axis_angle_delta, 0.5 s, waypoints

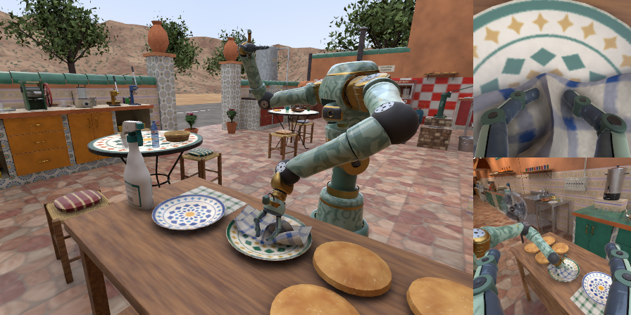R 367 -92 1307, -8 99 -7, 100 8 2, 83, tips 0 -50 96, 0 49 97. L 402 376 815, 42 40 -82, 69 -73 0, 18, tips 0 15 96, 0 -14 96. Camera 509 889 1167, -8 -96 -28, -100 8 0

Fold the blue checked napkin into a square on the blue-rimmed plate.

right position: 0.0 -0.1 0.0; rotation: 0.79 -0.42 -0.44 0.2
left position: 0.0 0.0 -0.2; rotation: -0.08 1.00 -0.02 0.1; gripper: 8.3; thumb: 0.0 4.4 -0.5; index: 0.0 -5.3 -1.1
